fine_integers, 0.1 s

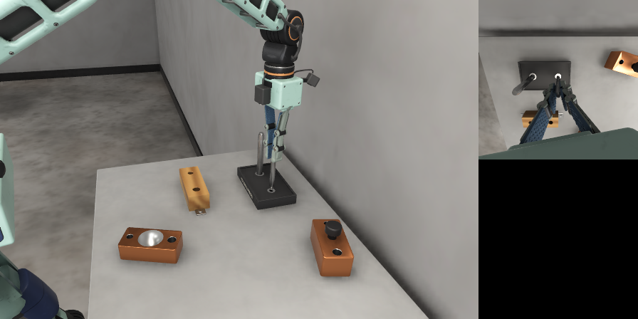R 634 -10 131, 0 0 -100, 6 -100 0, 11. Base. Camera 187 -650 528, 43 77 -47, 88 -48 1
63354,-963,13098,31380,966,-5,1081,0,0,0

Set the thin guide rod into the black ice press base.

63294,-953,12572,31437,972,74,48,-4,10,0
